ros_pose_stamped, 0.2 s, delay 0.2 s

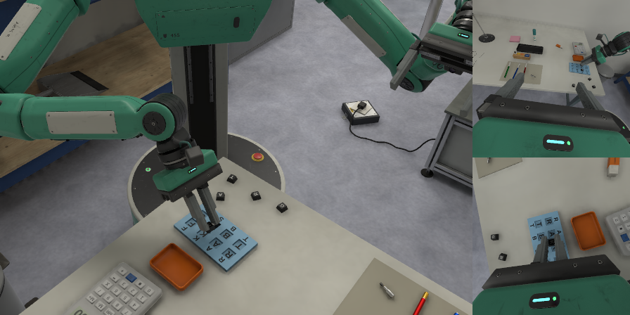R 612 -63 52, 47 29 -83, 52 -85 -1, 14. L 588 316 275, 54 -68 -50, -80 -60 -4, 110. Camera 1129 -115 692, -72 14 -68, 18 98 2
right_pose: {position: {x: 0.6116, y: -0.0630, z: 0.0519}, orientation: {x: -0.922, y: -0.257, z: -0.277, w: 0.081}}
right_gripper: {position: 0.0144}
left_pose: {position: {x: 0.5878, y: 0.3158, z: 0.2748}, orientation: {x: 0.773, y: -0.394, z: 0.453, w: 0.206}}
left_gripper: {position: 0.1100}

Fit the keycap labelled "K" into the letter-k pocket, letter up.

right_pose: {position: {x: 0.6044, y: -0.0748, z: 0.0392}, orientation: {x: -0.913, y: -0.289, z: -0.273, w: 0.090}}
right_gripper: {position: 0.0125}
left_pose: {position: {x: 0.5880, y: 0.3157, z: 0.2747}, orientation: {x: 0.773, y: -0.394, z: 0.453, w: 0.205}}
